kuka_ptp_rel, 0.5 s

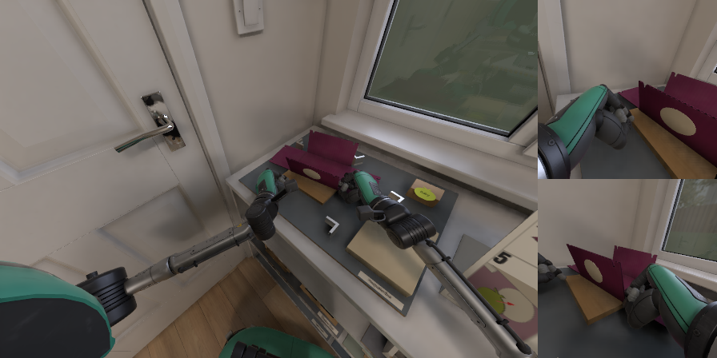R joints 25 32 -33 108 18 -24 46, 584 -47 31, 41 59 -70, 85 4 53, 0, tips 21 44 80, 18 47 124, 6 44 74, -10 40 66, -22 39 60. L joints 24 34 -44 117 -32 -64 123, 572 114 34, 71 -39 -59, -63 -72 -28, 0, tips 21 -44 80, 18 -46 124, 6 -44 75, -10 -40 66, -22 -39 60. Torso joints 174. Base. Camera 177 26 457, 65 24 -72, 28 -96 -6

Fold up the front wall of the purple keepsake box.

R: PTP_REL {A1 -5.58, A2 -2.25, A3 1.53, A4 4.97, A5 -5.06, A6 -2.10, A7 0.46}
L: PTP_REL {A1 -0.36, A2 1.03, A3 0.83, A4 0.05, A5 0.64, A6 1.29, A7 0.61}
